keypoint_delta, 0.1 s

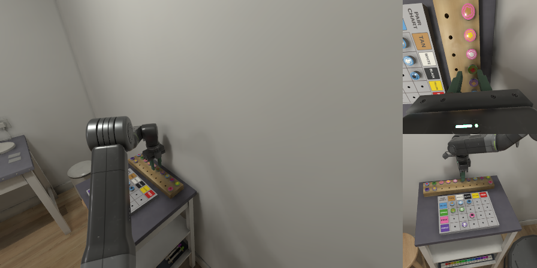R -256 615 726, 0 100 -1, 66 0 75, 35. Camera 685, 0 49 87, 100 0 0

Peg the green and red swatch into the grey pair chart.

R505501505500501502500500502
